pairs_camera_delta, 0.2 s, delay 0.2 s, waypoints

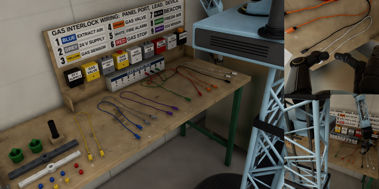R 448 -217 1487, 9 65 75, -24 -72 65, 13, tips 0 -19 158, 30 124 157, 0 18 159, -30 125 157. Base. Camera 757, -9 -85 -53

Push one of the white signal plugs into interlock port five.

position x=+46 y=+8 z=-3 rotation rx=-5.2 ry=+17.1 rz=+11.2 thumb thumb_x=+0 thumb_y=-1 thumb_z=+0 index index_x=+0 index_y=+0 index_z=+0 middle middle_x=+0 middle_y=+0 middle_z=+0 ring ring_x=+0 ring_y=+0 ring_z=+0 | base forward=+0 left=+0 turn_left=+0.0
